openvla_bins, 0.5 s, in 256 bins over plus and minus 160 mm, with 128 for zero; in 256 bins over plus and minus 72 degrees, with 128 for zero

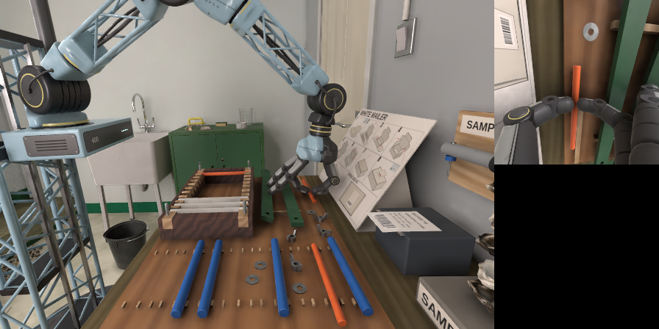R 188 85 776, -10 96 27, -99 -10 1, 4, tips 0 -17 158, 30 116 165, 0 10 160, -30 117 163. Camera 322, -5 -96 -27

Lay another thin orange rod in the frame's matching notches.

122 102 123 128 135 130 0 128 128 128 128 128 128 128 128 128 128 123 131
